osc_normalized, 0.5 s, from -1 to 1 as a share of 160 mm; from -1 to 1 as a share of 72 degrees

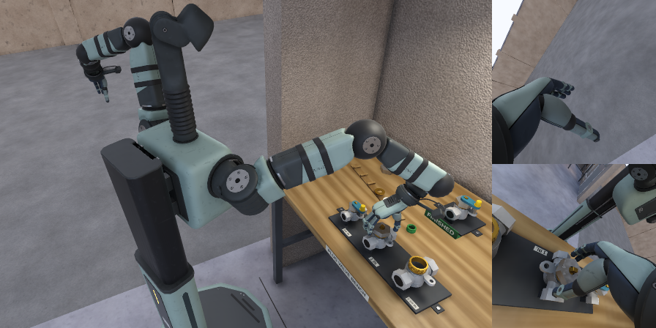R 395 -429 82, 1 -1 -100, -74 67 -1, 66, tips 12 0 105, 20 79 105, 5 79 105, -9 33 55. L 75 628 320, 0 3 -100, -31 -95 -3, 81, tips 13 10 103, 18 -89 104, 3 -89 105, -11 -90 102. Base. Camera -306 -670 810, 52 62 -58, 73 -68 -7

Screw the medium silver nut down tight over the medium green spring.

[0.009, 0.010, 0.019, -0.004, 0.004, 0.460, -0.34, 0.000, 0.035, 0.000, 0.005, -0.049, 0.000, 0.000, -0.045, 0.000, 0.000, 0.000, 0.000, 0.001, 0.016, -0.009, 0.000, 0.000, 0.000, -1.00, 0.000, 0.000, 0.000, 0.000, 0.000, 0.000, 0.000, 0.000, 0.000, 0.000, 0.000, 0.000, 0.000, 0.000, 0.000]
